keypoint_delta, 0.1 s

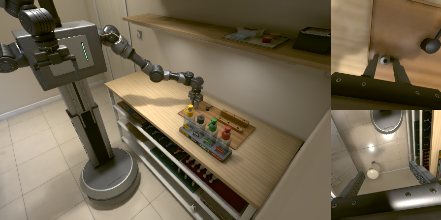R -419 309 614, 0 100 0, 75 0 66, 110. L 214 797 1073, 0 100 0, 64 0 -77, 37. Base. Camera 819, -1 61 79, 100 2 0

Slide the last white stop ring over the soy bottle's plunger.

R500500500 L501500500485500516512500484 B500500500
